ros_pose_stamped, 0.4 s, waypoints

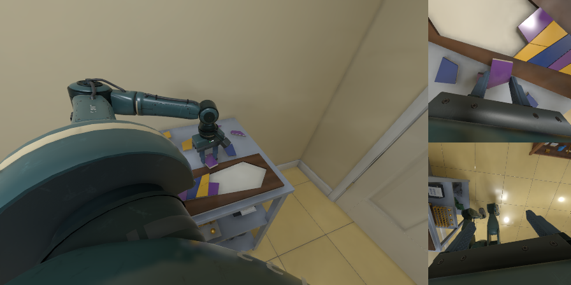R 320 -266 296, 0 0 -100, 0 -100 0, 110. L 332 416 59, 0 1 -100, -99 16 0, 43. Base. Head 52 40. Camera 82 67 502, 48 60 -64, 78 -62 0
right_pose: {position: {x: 0.3198, y: -0.2662, z: 0.2960}, orientation: {x: -1.000, y: 0.000, z: 0.000, w: 0.000}}
right_gripper: {position: 0.1100}
left_pose: {position: {x: 0.3324, y: 0.4162, z: 0.0588}, orientation: {x: -0.649, y: 0.760, z: 0.003, w: 0.000}}
left_gripper: {position: 0.0431}
base: {forward: 0.0000, left: 0.0000, turn_left: 0.000}
head: {pan: 0.901, tilt: 0.699}

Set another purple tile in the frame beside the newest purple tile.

right_pose: {position: {x: 0.3198, y: -0.2662, z: 0.2960}, orientation: {x: -1.000, y: 0.000, z: 0.000, w: 0.001}}
left_pose: {position: {x: 0.3251, y: 0.3648, z: 0.0521}, orientation: {x: -0.403, y: 0.915, z: 0.000, w: -0.002}}
left_gripper: {position: 0.0324}
base: {forward: -0.0001, left: -0.0002, turn_left: 0.000}
